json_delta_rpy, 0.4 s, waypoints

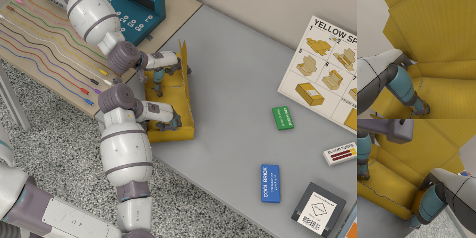R 610 -65 57, 5 -3 -100, 96 -29 6, 65, tips 21 0 153, 19 116 154, 8 54 97. L 733 120 34, 25 -15 -96, -94 -26 -21, 80, tips 24 12 151, 22 -123 155, 8 -54 93. Base. Camera 326 -899 1483, 21 50 -84, 92 -39 0

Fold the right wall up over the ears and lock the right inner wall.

{"right": {"position": {"x": 1.7, "y": -2.3, "z": -9.1}, "rotation": {"roll": -5.2, "pitch": 1.9, "yaw": -3.3}, "grip": 0.56, "thumb": {"thumb_x": 0.1, "thumb_y": 0.0, "thumb_z": 0.0}, "index": {"index_x": -10.5, "index_y": -0.5, "index_z": -2.5}, "middle": {"middle_x": -0.1, "middle_y": 1.5, "middle_z": 6.0}}, "left": {"position": {"x": 2.4, "y": 4.1, "z": -15.5}, "rotation": {"roll": 0.3, "pitch": -1.6, "yaw": 0.9}, "grip": 0.55, "thumb": {"thumb_x": 0.6, "thumb_y": -3.0, "thumb_z": 1.1}, "index": {"index_x": -4.0, "index_y": 10.9, "index_z": 2.0}, "middle": {"middle_x": 1.1, "middle_y": -2.1, "middle_z": 1.3}}}
